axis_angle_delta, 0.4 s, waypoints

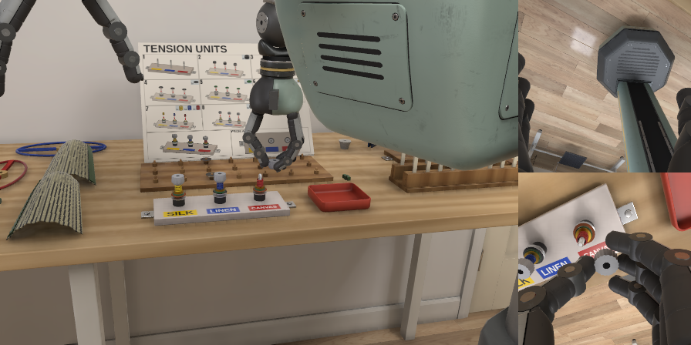R 445 -114 99, 0 1 -100, -68 -73 -1, 16, tips 0 -16 145, 23 10 145, 0 18 148, -23 10 145. L 360 245 282, 0 0 -100, 0 -100 0, 126, tips 0 76 145, 23 -74 147, 0 -74 147, -23 -74 147. Base. Camera -178 380 356, 76 -56 -34, -59 -81 2

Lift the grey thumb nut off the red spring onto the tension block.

right position: -1.1 -0.5 0.0; rotation: 0.00 0.01 -1.00 49.7; gripper: 0.1; thumb: 0.0 0.7 -0.3; index: 0.0 0.0 0.0; middle: 0.0 -1.2 -0.4; ring: 0.0 0.0 0.0
left position: 0.0 0.0 0.0; rotation: 0.43 -0.89 -0.11 0.1
base: 0.0 0.0 0.0
